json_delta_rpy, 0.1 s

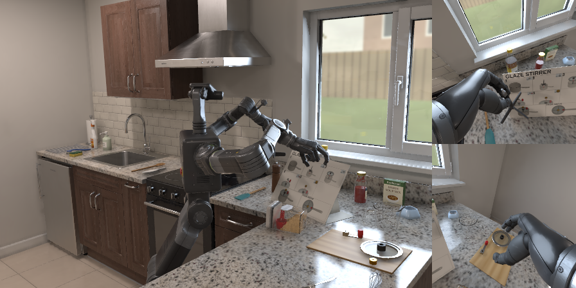R 443 -296 336, 43 14 -89, 74 -62 26, 63, tips 15 9 124, 23 88 125, 6 86 125, -10 40 66, -22 39 59. L 399 200 362, 26 -34 -91, -79 -62 0, 7, tips 15 -34 124, 23 -55 126, 6 -56 125, -10 -43 56, -22 -42 51. Base. Camera -179 -1859 744, 13 97 -19, 99 -14 -3

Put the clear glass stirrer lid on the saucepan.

{"right": {"position": {"x": 13.7, "y": -12.5, "z": -15.7}, "rotation": {"roll": 0.9, "pitch": 0.5, "yaw": -2.3}, "grip": 0.61, "thumb": {"thumb_x": 0.0, "thumb_y": 4.2, "thumb_z": 0.0}, "index": {"index_x": 0.0, "index_y": -0.9, "index_z": 0.3}, "middle": {"middle_x": 0.0, "middle_y": -1.1, "middle_z": 0.0}, "ring": {"ring_x": 0.0, "ring_y": -0.2, "ring_z": -1.0}}, "left": {"grip": 0.00}}
